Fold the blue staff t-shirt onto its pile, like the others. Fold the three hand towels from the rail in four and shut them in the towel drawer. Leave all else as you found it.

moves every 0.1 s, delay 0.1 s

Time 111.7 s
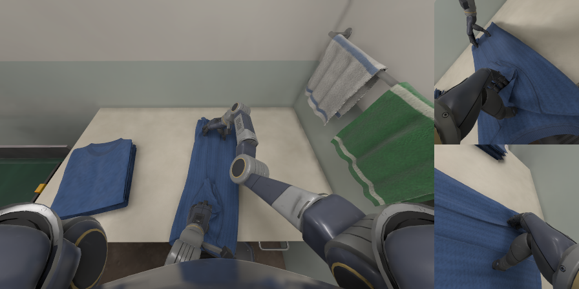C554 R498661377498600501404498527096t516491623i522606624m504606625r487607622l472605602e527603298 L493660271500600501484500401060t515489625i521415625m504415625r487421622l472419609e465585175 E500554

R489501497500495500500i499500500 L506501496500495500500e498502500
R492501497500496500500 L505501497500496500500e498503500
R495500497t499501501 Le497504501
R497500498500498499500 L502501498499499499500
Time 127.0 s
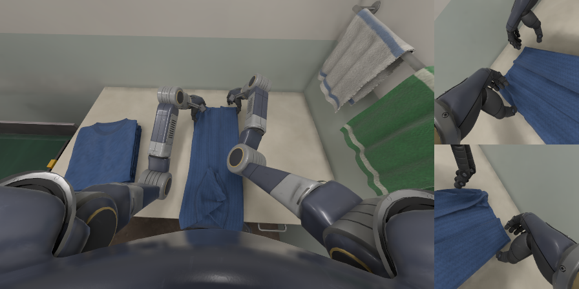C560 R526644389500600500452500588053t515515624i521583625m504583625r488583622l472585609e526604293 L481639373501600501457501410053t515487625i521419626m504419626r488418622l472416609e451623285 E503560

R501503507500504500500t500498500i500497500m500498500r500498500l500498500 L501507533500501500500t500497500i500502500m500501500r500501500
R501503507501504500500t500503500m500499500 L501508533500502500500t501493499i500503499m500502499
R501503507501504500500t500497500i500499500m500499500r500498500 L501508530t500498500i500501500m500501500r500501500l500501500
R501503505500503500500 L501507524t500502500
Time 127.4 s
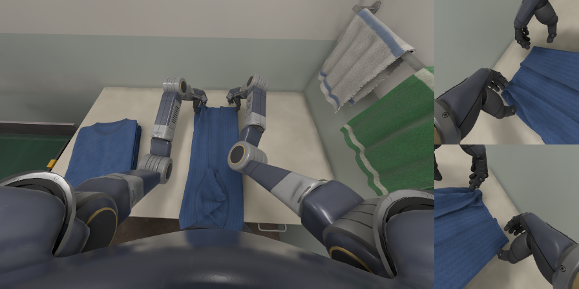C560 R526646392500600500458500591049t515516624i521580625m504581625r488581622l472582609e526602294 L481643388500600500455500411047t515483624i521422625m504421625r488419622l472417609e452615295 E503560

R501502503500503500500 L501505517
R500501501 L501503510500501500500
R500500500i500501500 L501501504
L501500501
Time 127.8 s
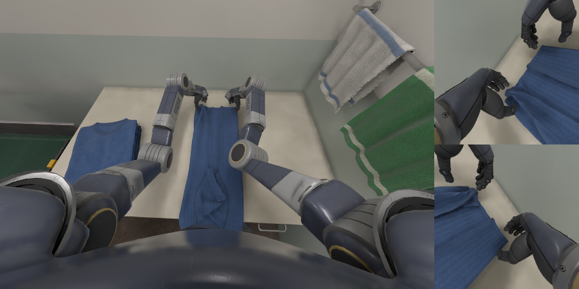C560 R526647394500600500461500592050t515514624i521579625m504580625r488580622l472582609e527602295 L481645396500600499454500411050t515486625i521421626m504420625r488420622l472418609e453611300 E503560

hold
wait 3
R501499499
R501499498
hold
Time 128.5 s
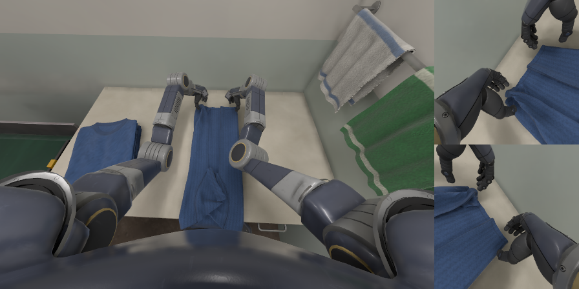C560 R526647394500600500461500592050t515514624i521580625m504580625r488580622l472582609e527602295 L482645396500600500454500411051t515486625i521421626m504420625r488420622l472418609e453611300 E503560

hold
hold
R501500499 L499500499
R502501499500498500500 L498502499501502500500
R503503498501495501500 L496504498501505500500
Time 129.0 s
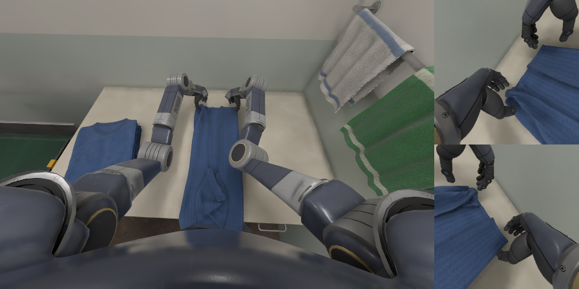C560 R526648394500600500460500592050t515514624i521580625m504580625r488580622l472582609e527602295 L481646396500600500453501412051t515486625i521421626m504420625r488420622l472418609e453611299 E503560

R503504498501494501500 L494506498501507500500l500499500
R504506497501492500500 L493508498501508499500
R504507497501491500500t500499500m500501500 L492509498501509499500i500499500m500499500r500499500
R503509497501491501500 L494510498501509499500
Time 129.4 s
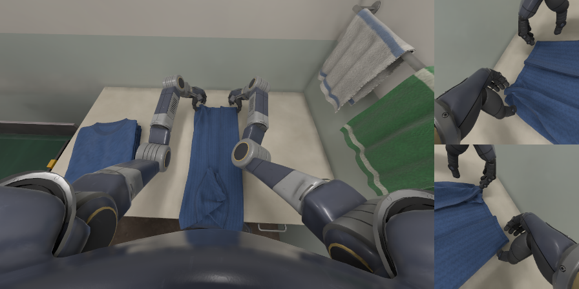C560 R528650393499600501449498586051t515514624i521580625m504580625r488580622l472582609e530603296 L478650396501600502442502418051t515486625i521420626m504420625r488420622l472417609e451611299 E503560

R503509498501491501500r500501500l500501500 L496509498501509499500t500501500
R502508498501492501500 L497509498501508500500
R501508498501494501500 L499509499501506500500
R500509498 L500509499
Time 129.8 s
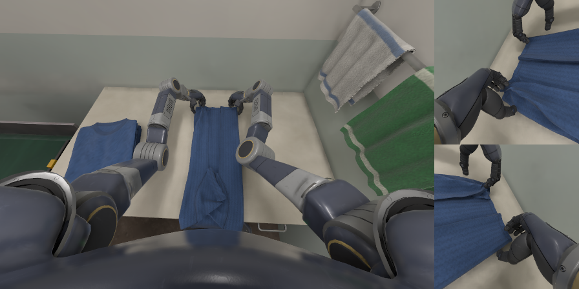C560 R528654393498600503439496579052t515514624i521580625m504581625r488581622l472583609e533603297 L477654395502600503433503426052t515486624i521420625m504420625r488419622l472417609e449611300 E503560

R501509499i500501500 L500509498l500499500
R500508499 L500509498
R500507499 L501507499
R500505499 L501504499
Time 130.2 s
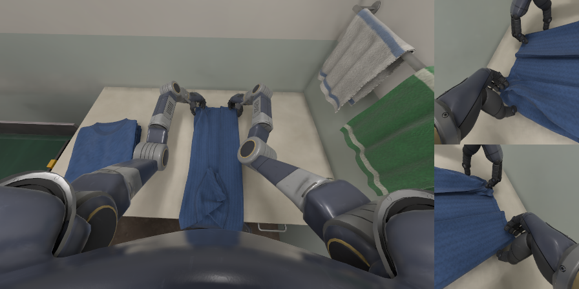C560 R528659393498600503439496579052t515514624i521580625m504581625r488581622l472583609e534603297 L477658396502600503433504426052t515487625i521420625m504420625r488419622l472417609e449611300 E503560

R501503499 L500503498
Li500499500m500499500
hold
hold
R500501498t500502500i500498500m500498500r500498500l500498500 L501502498t500498500i500502500m500502501r500502500l500502500
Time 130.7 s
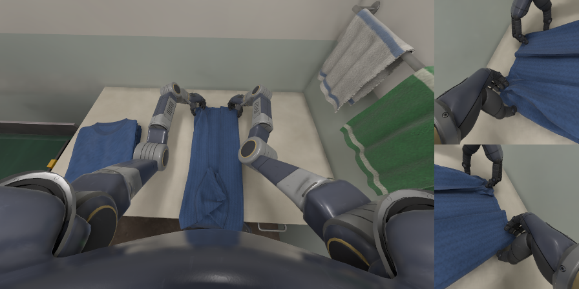C560 R528659394497600503439496579052t515514624i521581625m504580625r488581622l472583609e535603298 L477659396502600504433504426052t515487625i521419625m504420625r488419622l472417609e449611300 E503560

R499501497t501507500i500496500r500494500l500494500 Lt500492499i500504499m500501500r500506500l500506500
Rt501518498i500491499m500496500 L502502497t501482497i500509499m500504500
R499501497t502528494i500485498m500493499r500495500l500495500 L502502496t502472494i500515498m500508499r500505500l500505500
R498500497t502527492i499484497m500491498r500495500l500496500 L502501496t502474493i500515498m500509499r500504500l500504500
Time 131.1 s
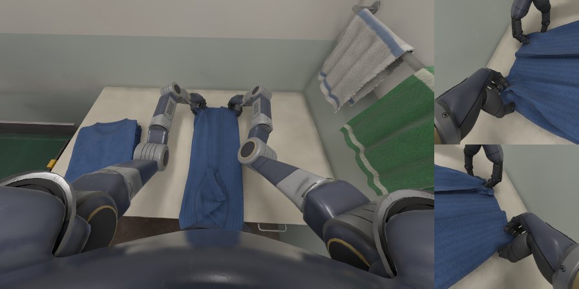C560 R528659393497600503439496579028t516531622i521571624m504576624r488576622l472577609e534604297 L477659395502600504433504426027t516469622i521429624m504424624r488425622l472423609e450611299 E503560

R498500497t502518494i499487498m500490499r500493500l500494500 L502501496t502482494i500513497m500510498r500506500l500506500
R499500497t500506499m500493500r500492500l500493500 Lt500494499i500508499m500508500r500508500l500508500
R499500497t499498502i500497500r500493500l500493500 L501501497t500502502i500503500r500507500l501507500
R499500497t499495503m500497501r500494500l500493500 L502501497t499505503i500501501r500506500l501506500
